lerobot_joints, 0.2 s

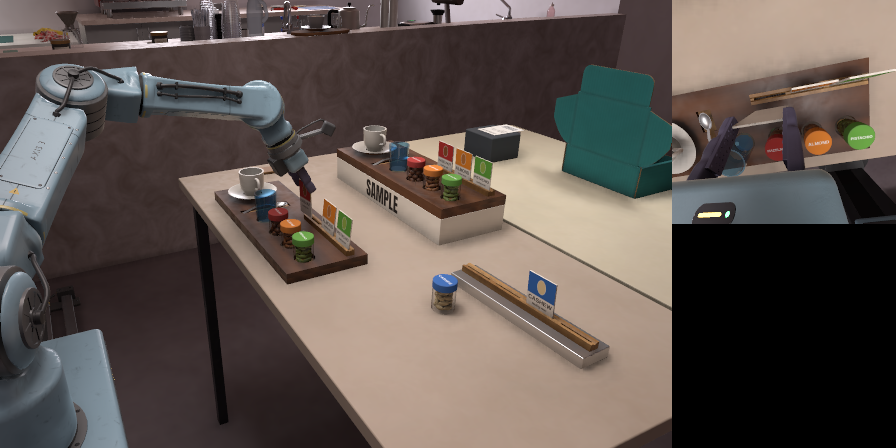R joints -73 67 -72 79 42 60 164, 618 374 122, 46 -6 -88, 2 -100 8, 53. Torso joints 527. Base. Camera 178 -633 542, 40 81 -42, 89 -45 0
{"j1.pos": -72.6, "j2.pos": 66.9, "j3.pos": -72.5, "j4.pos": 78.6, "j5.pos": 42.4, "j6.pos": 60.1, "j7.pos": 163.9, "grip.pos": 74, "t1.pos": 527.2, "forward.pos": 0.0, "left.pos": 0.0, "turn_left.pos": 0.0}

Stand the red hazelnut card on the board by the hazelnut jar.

{"j1.pos": -70.6, "j2.pos": 68.6, "j3.pos": -72.3, "j4.pos": 75.4, "j5.pos": 42.5, "j6.pos": 60.5, "j7.pos": 165.2, "grip.pos": 69, "t1.pos": 527.2, "forward.pos": 0.0, "left.pos": 0.1, "turn_left.pos": 0.0}
